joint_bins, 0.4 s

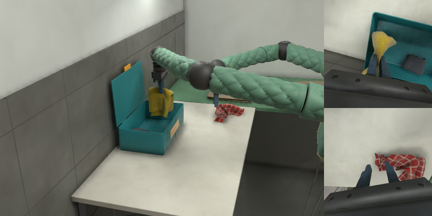R joints 91 49 -93 110 -91 87 -145, 738 -211 111, 0 1 -100, 44 -90 -1, 36. L joints 100 11 -102 58 108 -81 -125, 994 -50 204, 2 -13 -99, -18 98 -13, 8. Torso joints 599. Base. Camera 92 1622 855, 44 -82 -37, -88 -47 -3

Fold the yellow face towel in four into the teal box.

128 128 128 128 128 128 128 84 110 137 137 138 125 158 127 11 128 128 128 128
